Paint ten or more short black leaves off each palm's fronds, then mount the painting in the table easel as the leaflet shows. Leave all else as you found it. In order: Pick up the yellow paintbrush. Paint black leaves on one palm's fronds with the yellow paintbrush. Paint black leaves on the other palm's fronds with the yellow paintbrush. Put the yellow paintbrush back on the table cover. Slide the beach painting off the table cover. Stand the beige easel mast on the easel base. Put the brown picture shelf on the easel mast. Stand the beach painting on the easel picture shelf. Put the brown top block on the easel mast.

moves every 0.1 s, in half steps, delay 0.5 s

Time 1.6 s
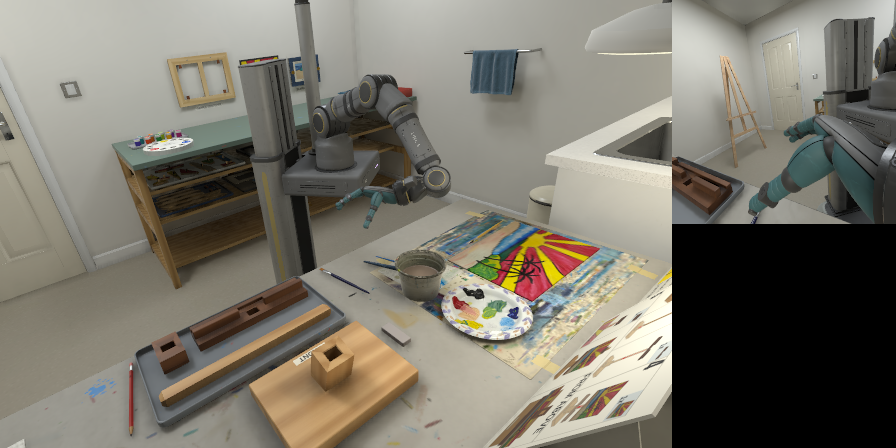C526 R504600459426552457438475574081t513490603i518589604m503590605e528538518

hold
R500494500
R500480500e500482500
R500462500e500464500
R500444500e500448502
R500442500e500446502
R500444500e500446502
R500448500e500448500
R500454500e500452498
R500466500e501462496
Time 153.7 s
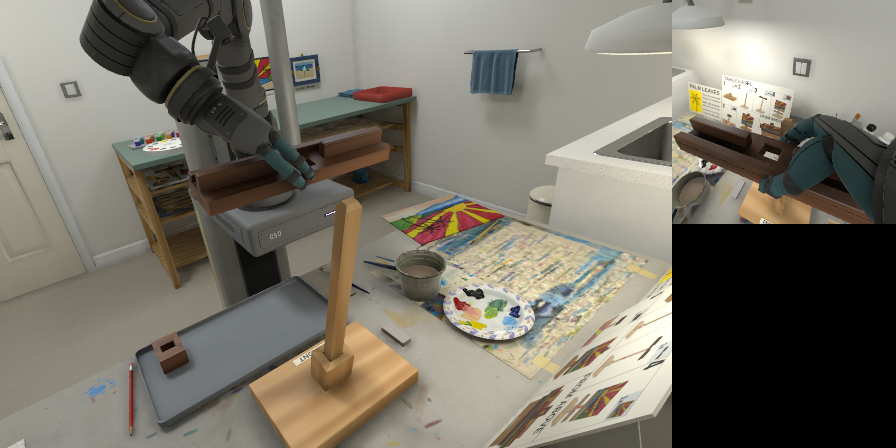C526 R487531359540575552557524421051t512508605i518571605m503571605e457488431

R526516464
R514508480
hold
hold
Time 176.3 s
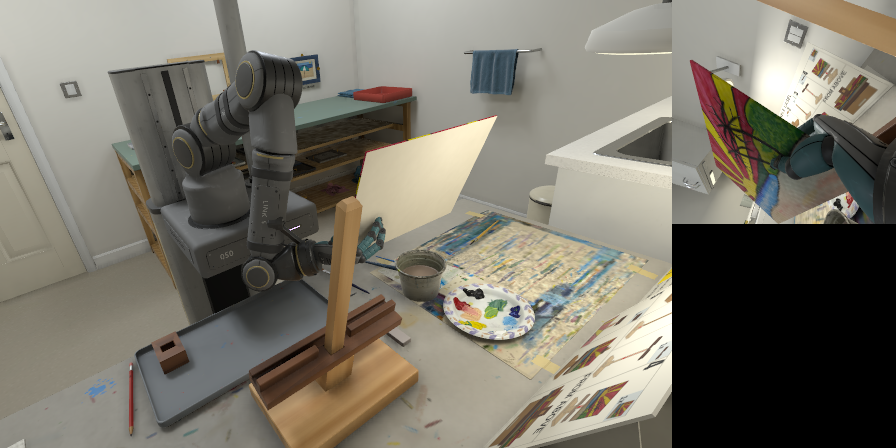C526 R508574391575459552563519425000t513534604i518544605m501543604e468516403

R409514427497500496500t503534478i498476486e414530461
R418514432e417530469
R434514435499500497500e418528476
R452512439e431528482
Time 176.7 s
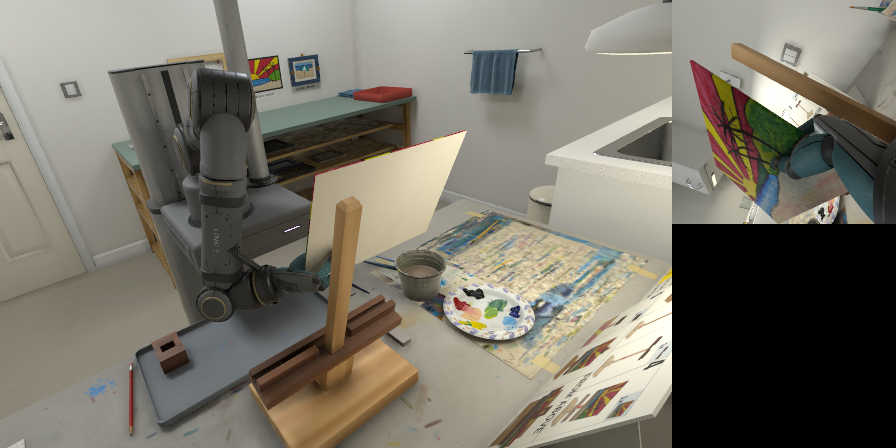C526 R491576377574459553564517425000t513534604i518544605m501543604e452520390

R469512441e440528487
R479512446498502499500e452528490
R489510453e456524494
R493506468e469520496
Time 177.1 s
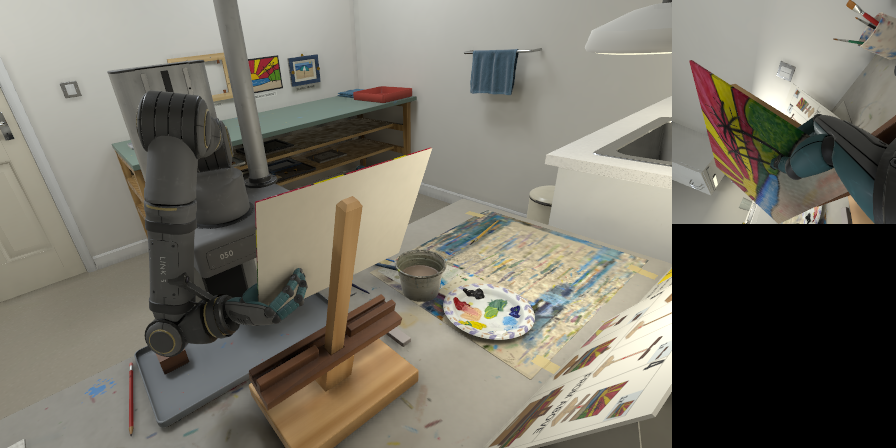C526 R475579365573459554564514425000t512534604i517544605m501543604e437525384

R497502483
hold
hold
hold
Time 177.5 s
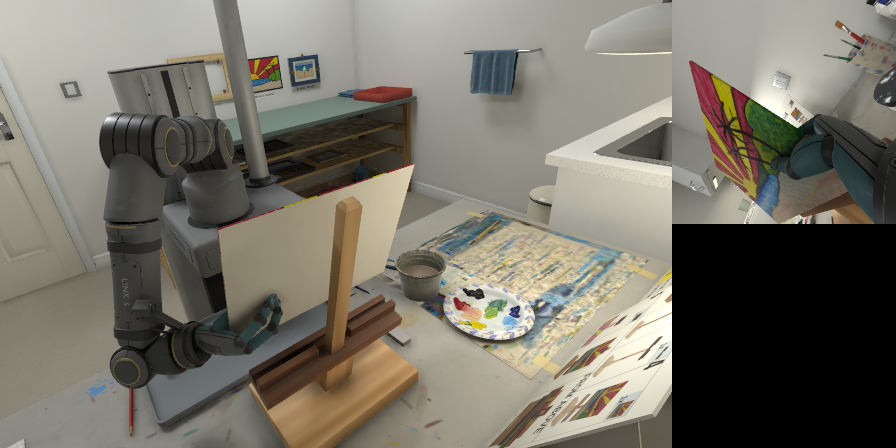C526 R470582354573459555564513424000t512534604i517544605m501543604e427530382

hold
hold
R502500501
hold
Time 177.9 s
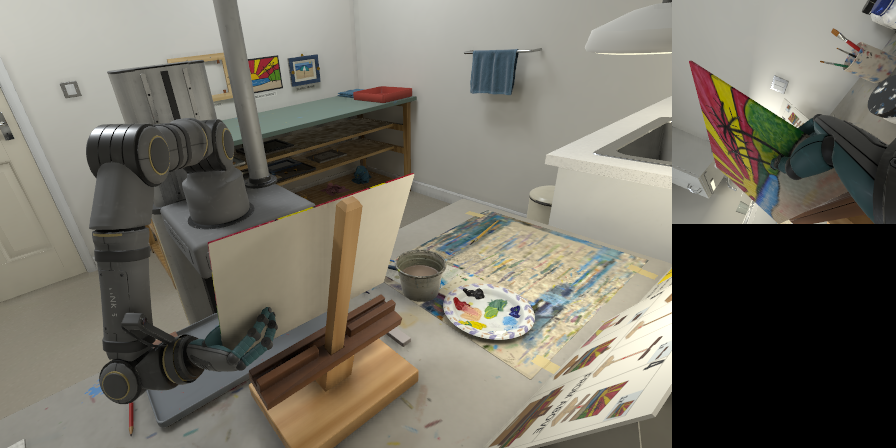C526 R469582351573459554564513424000t512534604i517544605m501543604e425531382

hold
R504506497502500496500
R508514493503500493500e491524496
R512522488504500491500e482534496
R513522486504502491500e482536496
R514518485e488532497
R515512483e490526497
R513508482t502535478m503489494e494518499
R513508482e494518499
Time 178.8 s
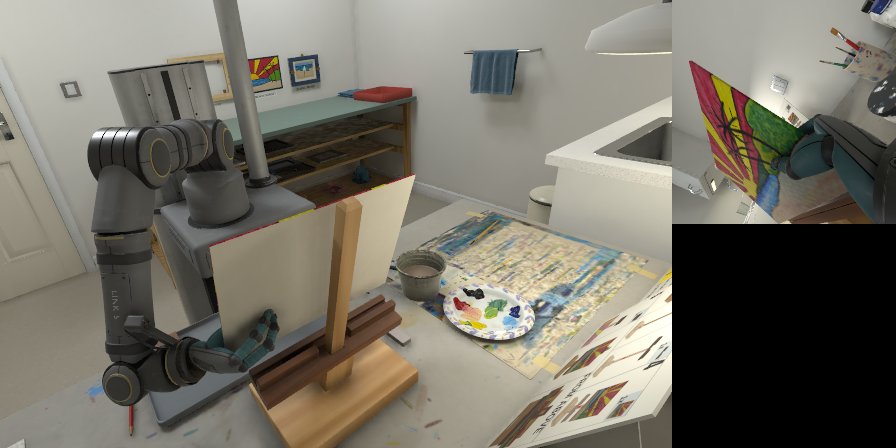C526 R470584350572457554564512424000t512534604i517544605m501543604e424535381

R511508487e496518498
R506514492m501491496
R501516498i499476485m501492497
R499516502
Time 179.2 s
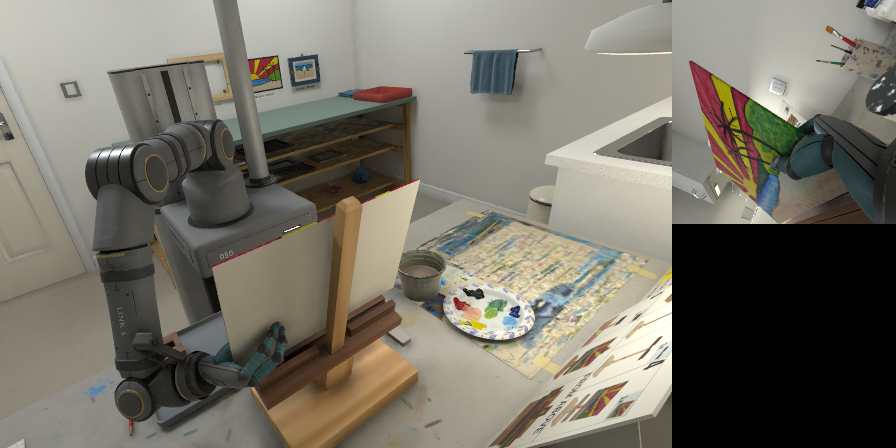C526 R472587347571454553564511424000t512534604i517544605m501543604e422540381

R498514504
R498512504
R498508504i499476486m499493497
R499504502
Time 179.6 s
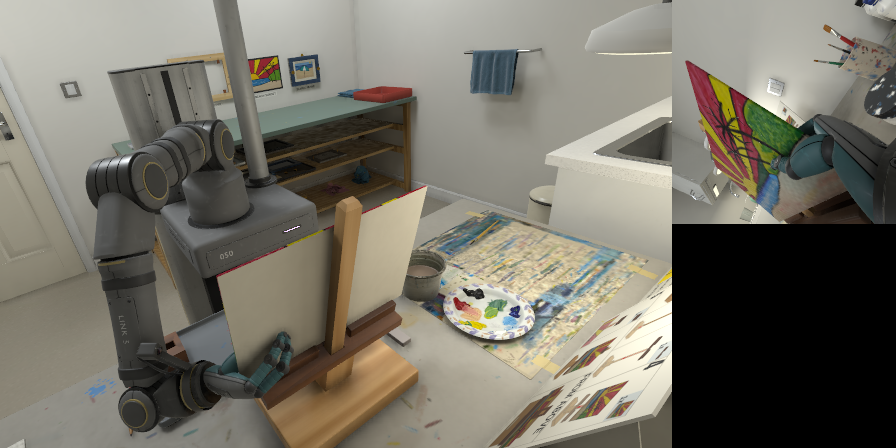C526 R474589345571454553564512424000t512534604i517544605m503544604e422543381

hold
Rt503534478i499475485m501491495
hold
Rt501527485i499481490m500493496
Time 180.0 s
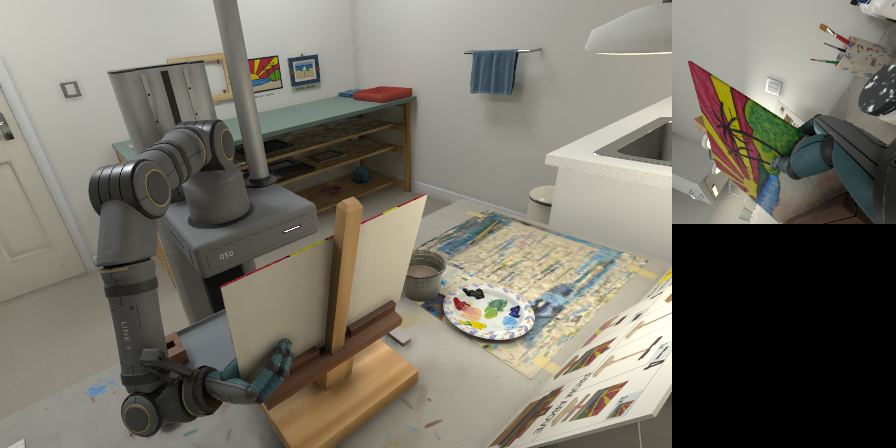C526 R474592346571454553564512424000t512534604i517544605m505544605e422545381

Rt500510496i500493497m499497499
Rt499500500i500501500m498500500
Rt500499500i500502500m499502500
Rt499499500i500502500m499502500
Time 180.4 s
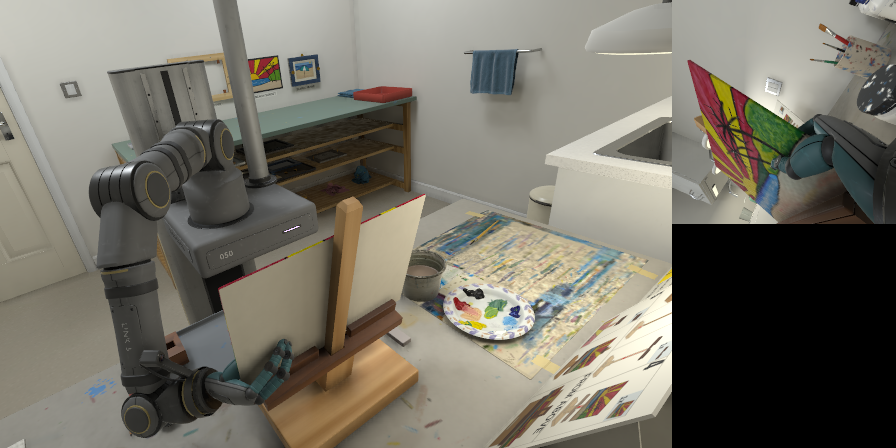C526 R473592346571454553564511424000t512534604i517544605m505544605e422545381

Rt499498500i500502500m500503500
R500500500t499495500i500505500m500506500
Rt500488500i500511500m500511500
Rt501486500i500513500m500514500
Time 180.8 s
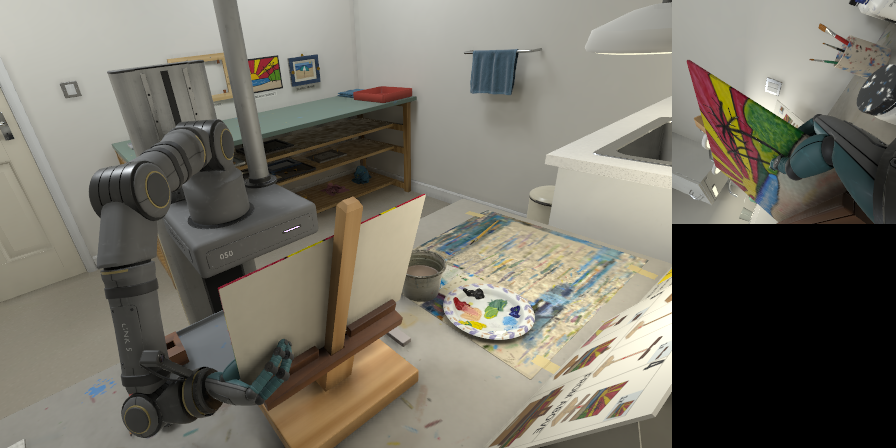C526 R473592346571454553564511424000t513533604i517546605m504545605e422545381

Rt501489500
Rm500506500
hold
hold
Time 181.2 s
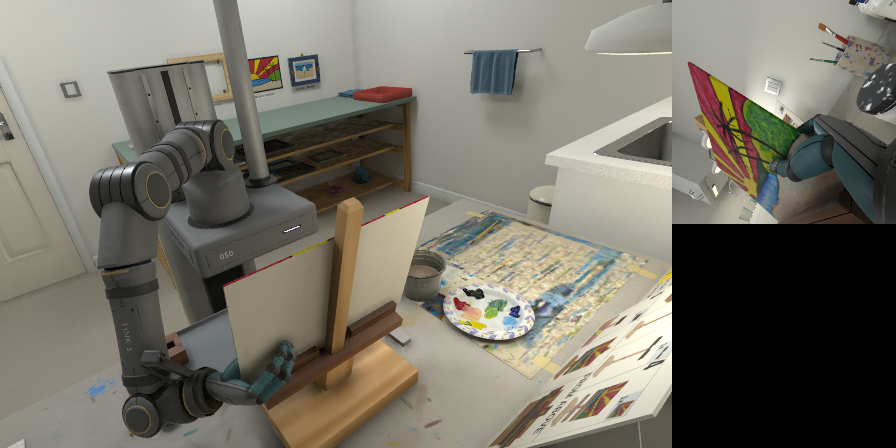C526 R474592346571454553564512424008t512529604i517550605m503549605e422545381

hold
hold
hold
hold
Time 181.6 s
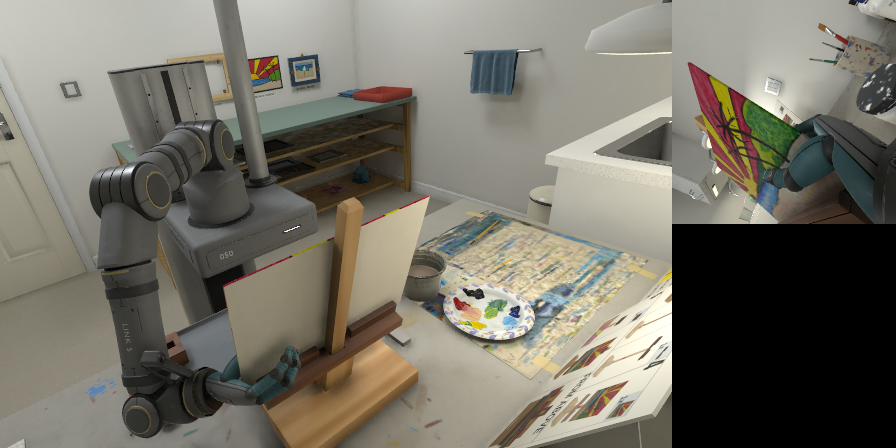C526 R474592346571454553564511424032t513517604i517561605m503562605e422545381

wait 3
R498500499
R488498492
R476498482
R462498473
R454498467
R448496464
R446496461
R446496461
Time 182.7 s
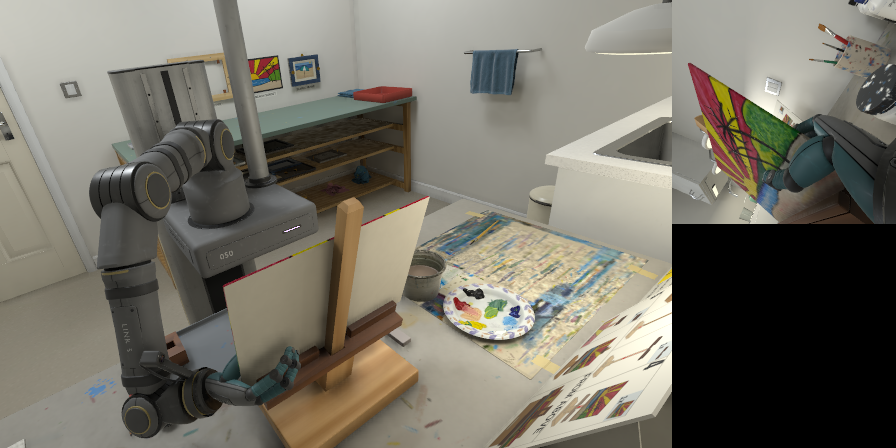C526 R472592345571454553564511424032t513517604i517562605m503562605e421546381

R446498465499500502500t500498500i500503500m500503500
R442502481494500508500t500492500i500508500m500508500
R440508505487500514500t500487500i500513500m500513500e467500509
R432514530479500521500t500483500i500517500m500517500e455476510
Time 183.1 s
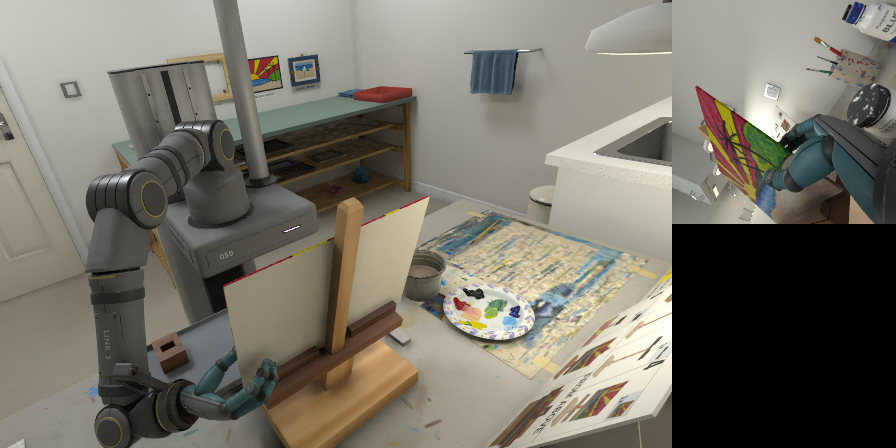C526 R464592339571454553564511424032t513517604i517562605m503562605e418550381

R430520549474500527500t500481500i500518500m500518500e450456512
R428522558472500531500t500483499m500516500e450450512
R429524564471500533500i500509498
R433524565468498534500
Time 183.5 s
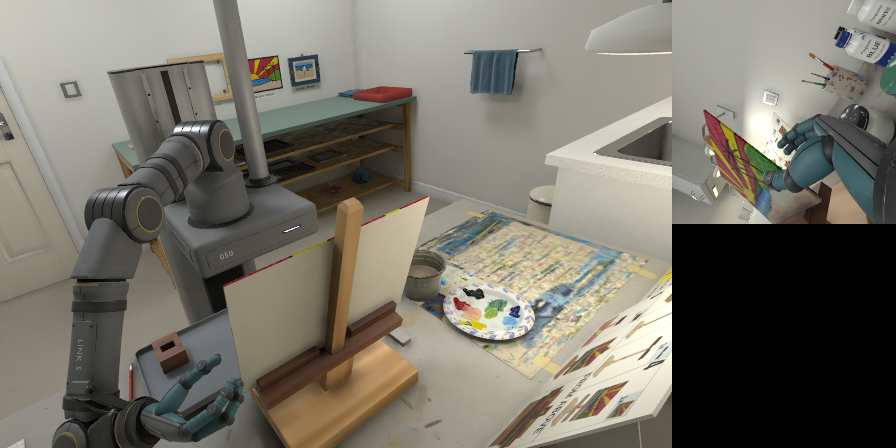C526 R454592334572457554564512424041t512513605i517566605m503566605e413554383

R438526570468498534500
R441524572468498534500
R445524573471498533500
R445524573471498533500
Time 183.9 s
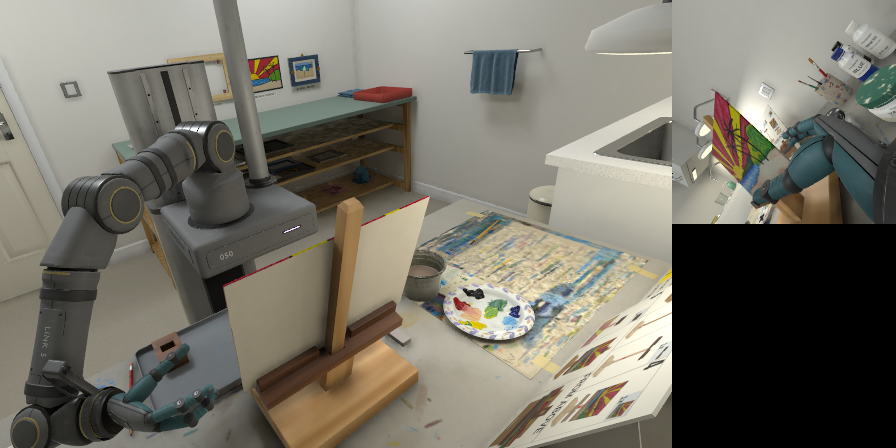C526 R442596343578478558561510422081t512492604i517586605m503587606e405546385

R447524574471498533500e485446522
R447524574468498534500
R447524574468498534500
R448524575470498534500
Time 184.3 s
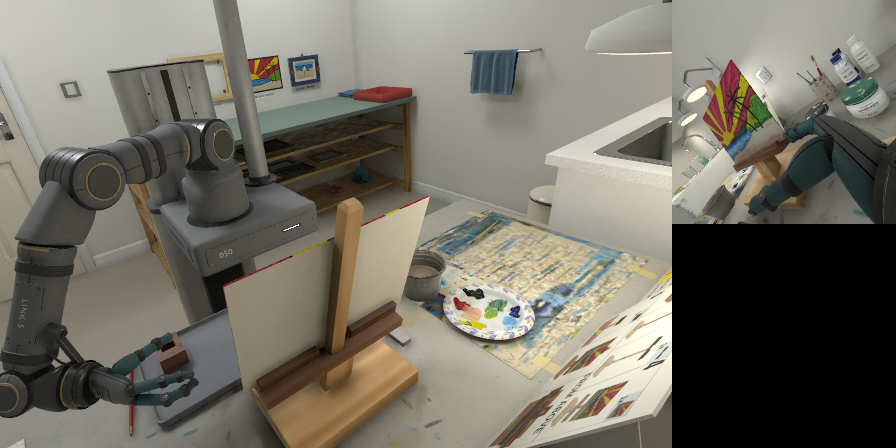C526 R430602355580506560560507420081t512489603i517586605m503589606e402535387

R448524575471498533500
R450524571472498531500
R455520565474498527500
R465516550481498522500
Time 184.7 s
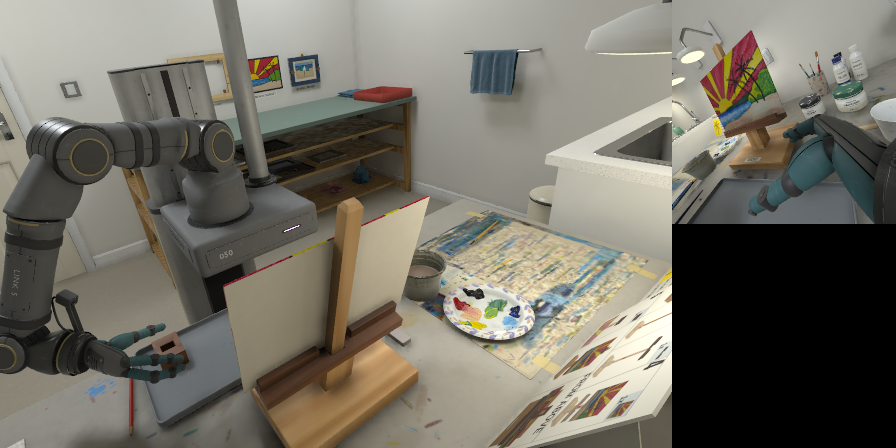C526 R420607369575533556559504419081t512489603i517586605m503589606e399526391

R476510535488498516500
R487506518494500508500
hold
hold
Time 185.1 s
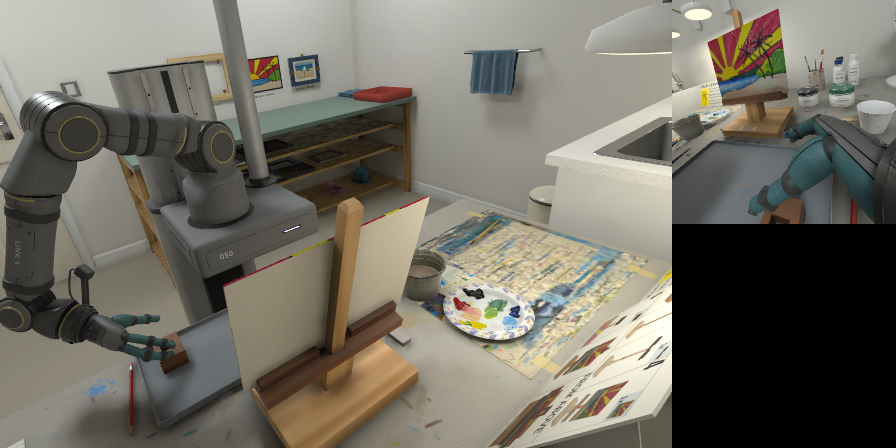C526 R411612382566557548558501419081t512489603i517586605m503589606e397519395

hold
hold
hold
hold
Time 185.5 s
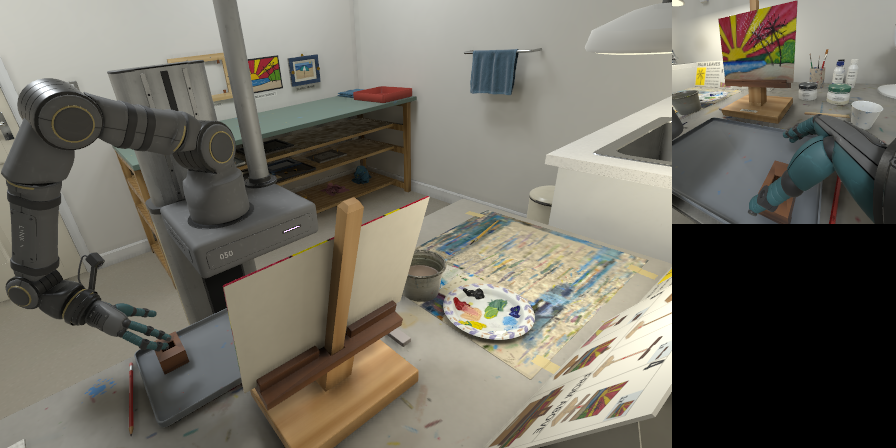C526 R406615388560567544559500419081t512489603i517586605m503589606e396517397

R504500497
hold
hold
hold
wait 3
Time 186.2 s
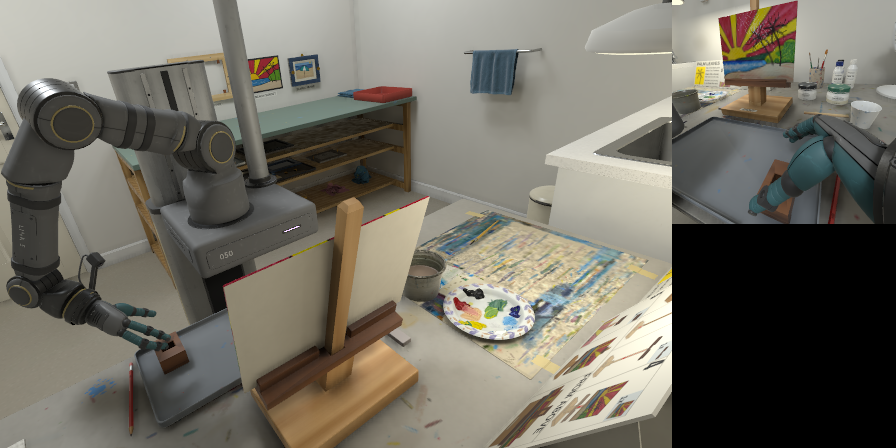C526 R406615388561567544559500419081t512489603i517586605m503589606e396517397

hold
hold
hold
hold
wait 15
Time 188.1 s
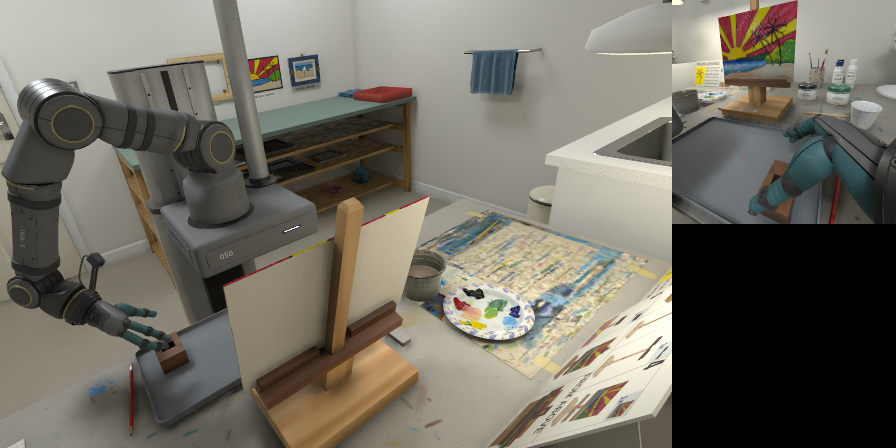C526 R406615388561567544558500419081t512489603i517588605m503589606e396517397

hold
hold
hold
hold
hold
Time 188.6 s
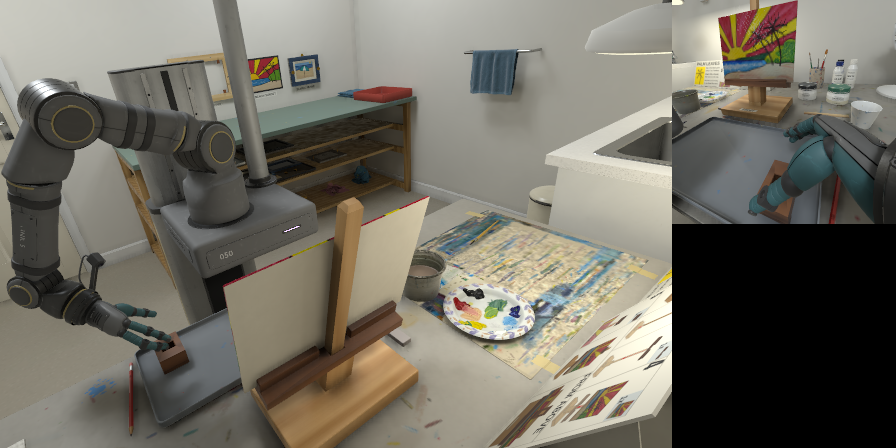C526 R406615388561567544558500419081t512489603i517588605m503589606e396517397

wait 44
R501510498
R501522498
R499536497
R499544497
R501544498
R501542498499500502500e484532497
R500534500
R500530500
R500524500
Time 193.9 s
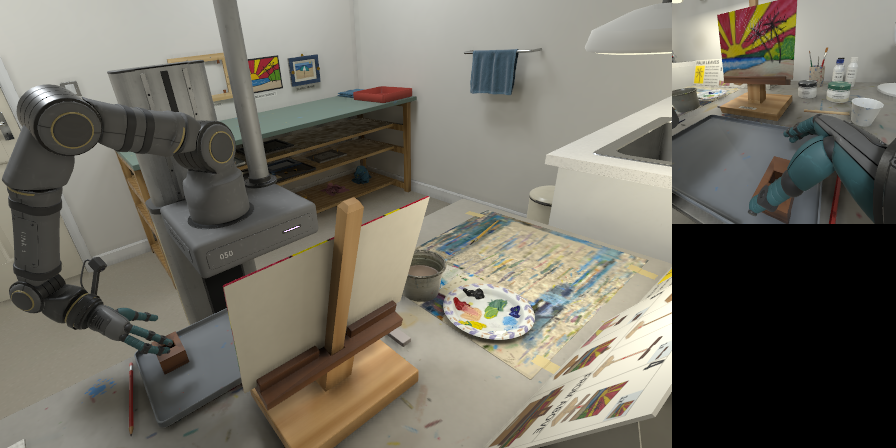C526 R406619387561566544559500419081t512489603i517588605m503589606e395522395

R501520498
R500512500
hold
hold
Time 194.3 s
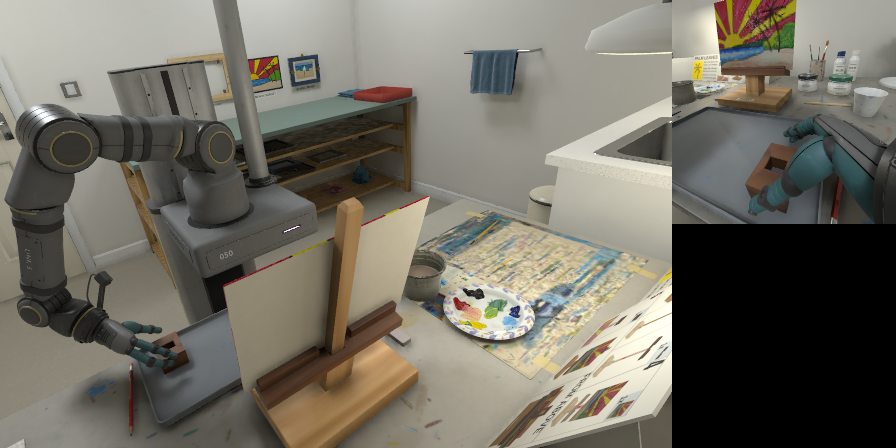C526 R406626387560567544559500419081t512489603i517588605m503589606e392527394

R503500499
hold
hold
hold
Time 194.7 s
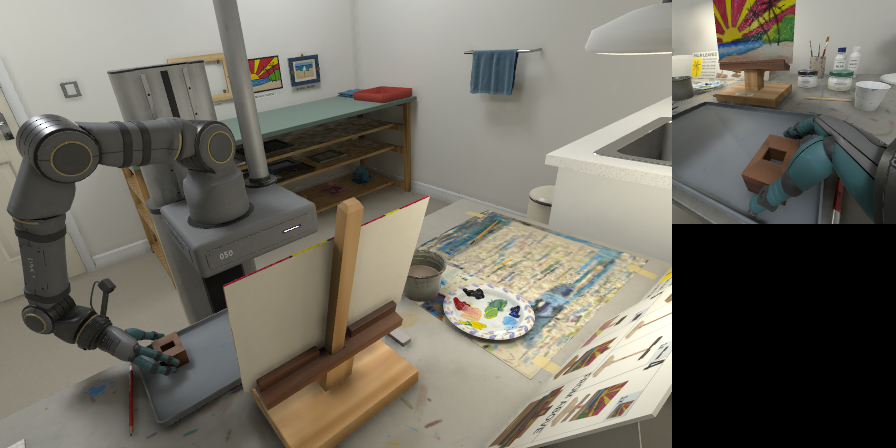C526 R406630387560567543559500419081t512489603i517588605m503589606e392529394

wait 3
Rt500502501i500499500
Rt500510502i500495501m500495500
hold
hold
Rt500499500i500505499m500496500
Rm500496500
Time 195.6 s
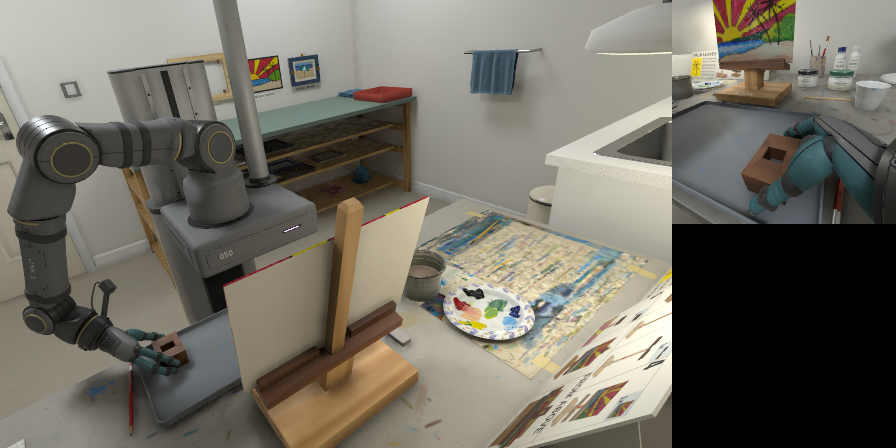C526 R406630387560567543559500419081t512489603i517588605m503589606e392529394

Rm500496500
Rm500495500
Rm500495500
Rm500495500
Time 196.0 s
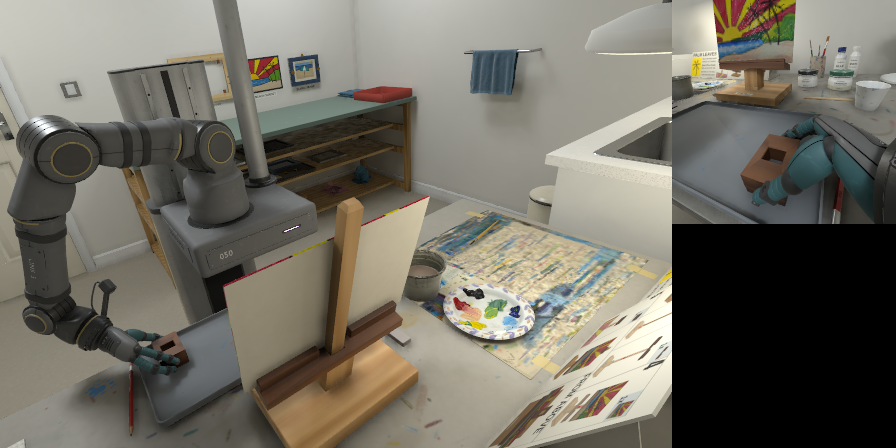C526 R406630387560567543559500419074t512497605i517581607m503585605e392529394

Rm500495500
Rm501500500
Rt500506501i500499500m500499499
Rt500512502i500495501m500498500
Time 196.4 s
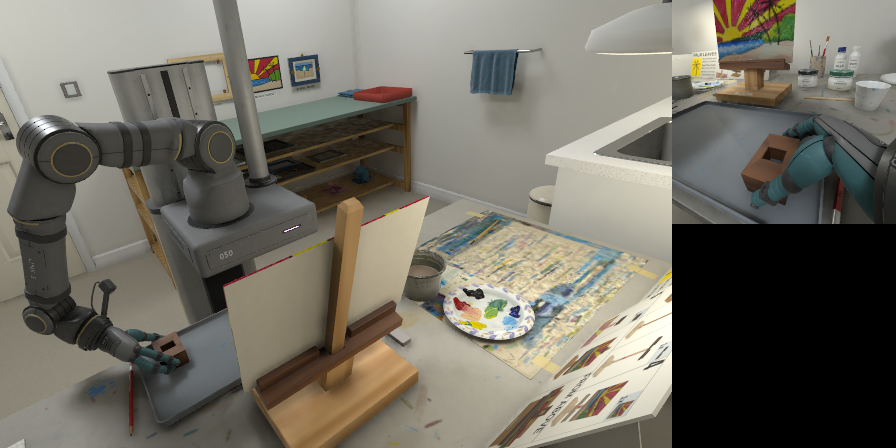C526 R406630387560567543559500419075t513494604i517585606m503580605e392529394

Rt500516502i500493502m500495500
Rt500513502
Rt500512501m500494500
Rt500510501i500496501
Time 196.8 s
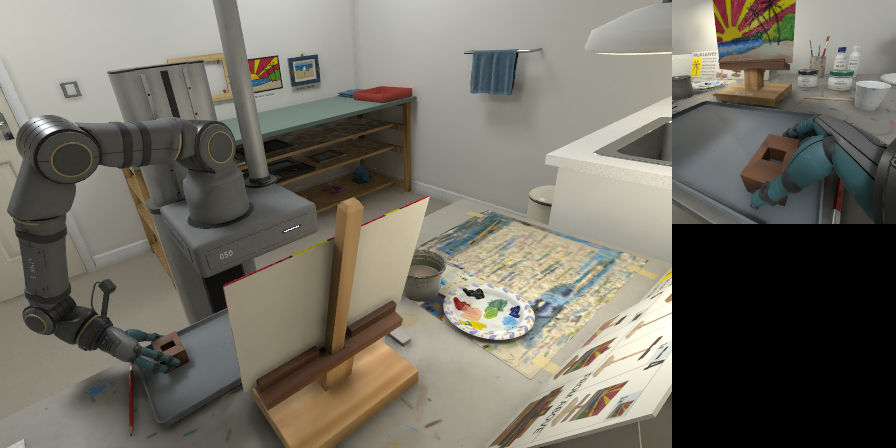C526 R406630387560567543559500419074t513495605i517585606m504577605e392529394

Rm500493499
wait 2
R500492500
R500478500
R503460499
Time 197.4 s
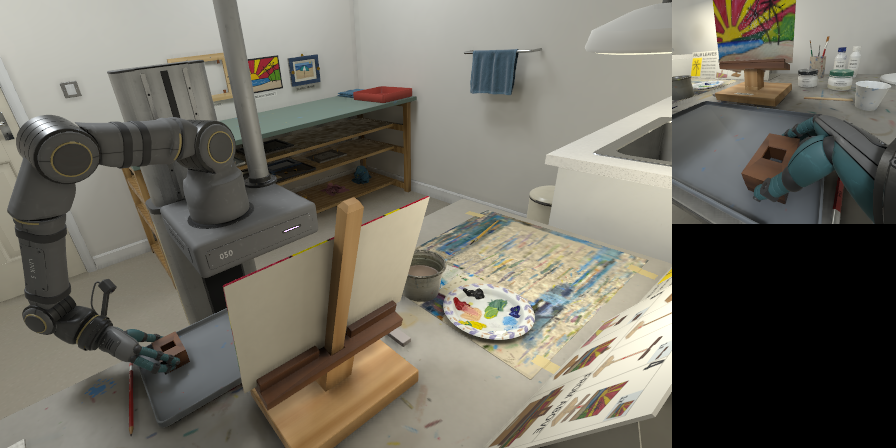C526 R406630387560567543559500419067t513500605i518581607m503577606e392529394

R508446497
R522432491502500501500
R540422481504500502500
R557414474505500503500
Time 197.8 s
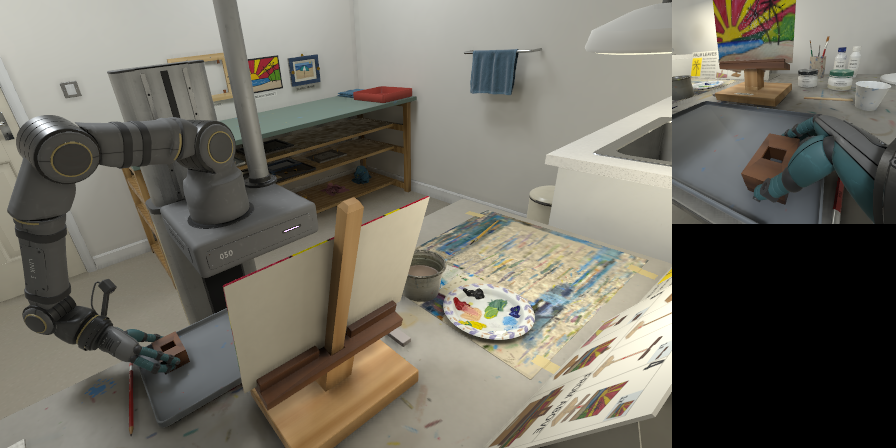C526 R406629387560567543559500419067t513500605i518581607m503577605e392528394

R566410469507500503500
R568408469507500503500
R570408469507500503500
R570410469507500503500
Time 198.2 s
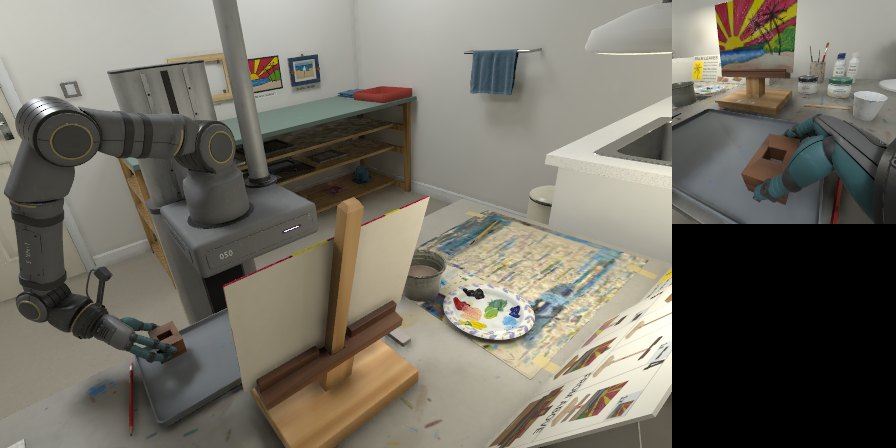C526 R408619386560567544558501419067t513500605i518581607m503577605e397518395

R571410468505502503500
R569408467505502503500
R569408467505502503500
R570408469507500503500
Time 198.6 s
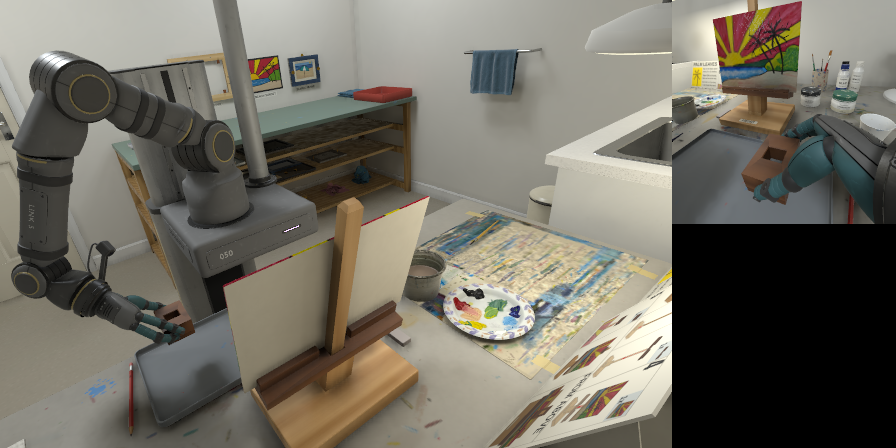C526 R419603381558567546558505419067t513500605i518581607m503577605e409502400

R570410469506500505500
R570408469506500505500
R569408467505502503500
R569408467505502503500
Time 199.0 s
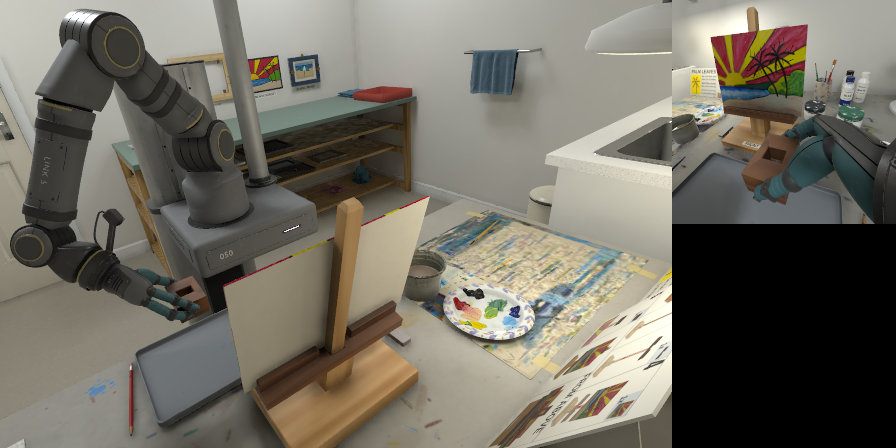C526 R432587376557567548557510419067t513500605i518581607m503577605e419491410

R569410467505502503500
R571410468507500503500
R570410469507500503500
R568408469507500503500
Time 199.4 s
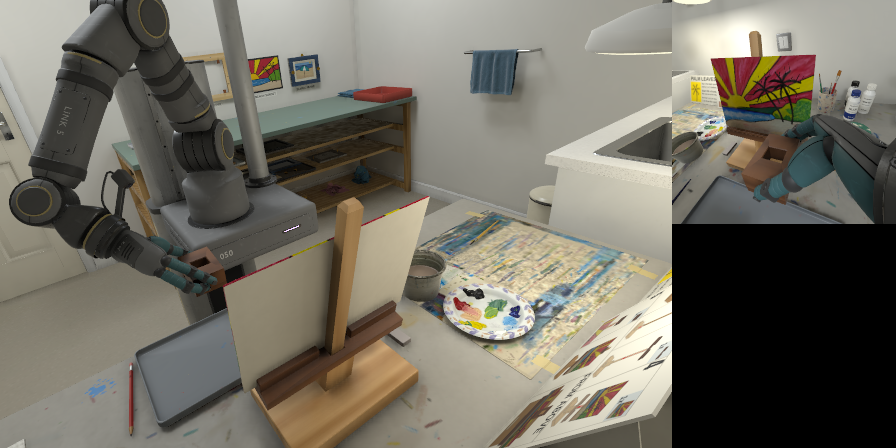C526 R445570370554567551557515419067t513500605i518581607m503577605e425485421

R568408469505502503500
R569408467505502503500
R571410468505502503500
R572418466505502504500
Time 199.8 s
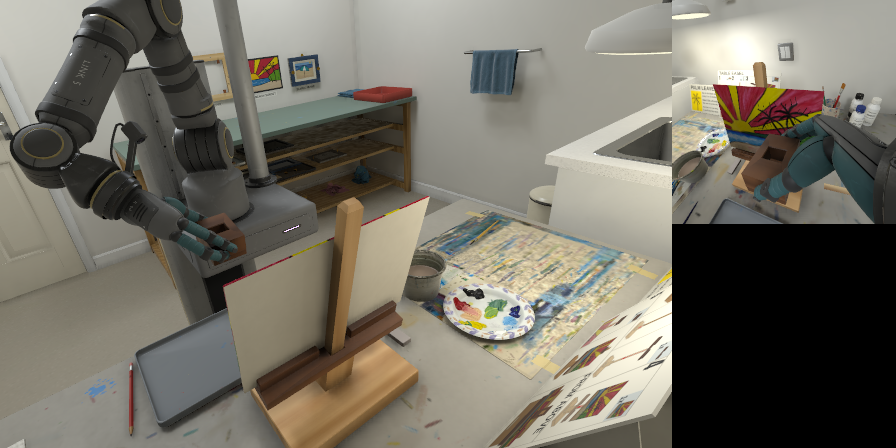C526 R457554365553566553556519420067t513500605i518581607m503577605e428482428

R575430463505500503500
R575450463504500502500
R572472461504500502500
R568490464
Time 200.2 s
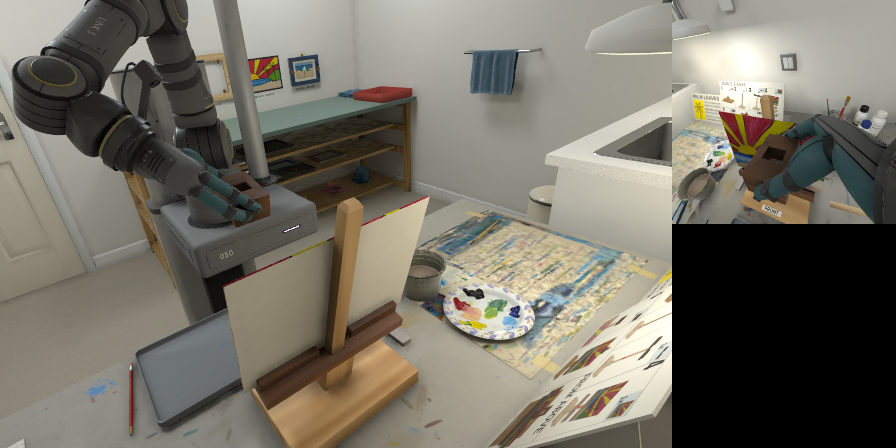C526 R469537359552566555555524420067t513500605i518581607m503577605e430482428

R566504465e515520459
R564512464
R561518465
R555518469
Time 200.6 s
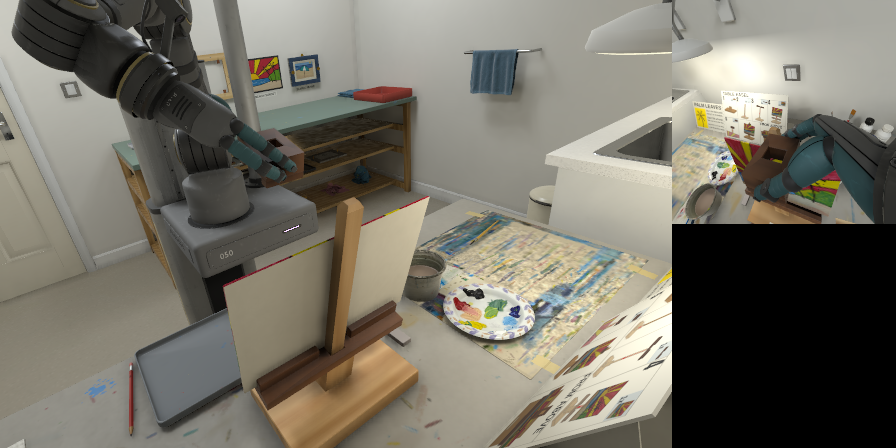C526 R483526353550565557555527421067t513500605i518581607m503577605e434484422

R545516475e530520474
R527510484e525514485
R514506494
hold
